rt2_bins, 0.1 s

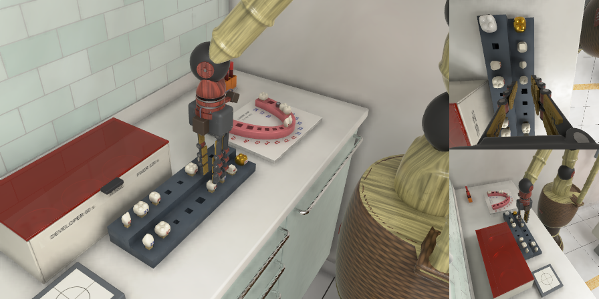R 494 191 93, 0 0 -100, -100 2 0, 33. Camera 30 828 710, 45 -68 -58, -83 -56 0

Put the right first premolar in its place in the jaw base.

0 128 128 119 128 128 128 192
